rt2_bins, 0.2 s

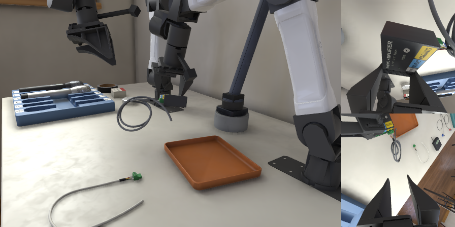R 306 -154 204, 8 55 -83, 45 73 52, 41. L 167 -87 91, 3 -28 -96, 92 -38 14, 60. Camera 535 490 277, -51 -80 -32, -84 54 1

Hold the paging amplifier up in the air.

0 120 158 128 134 140 145 116 130 155 128 148 111 118 87
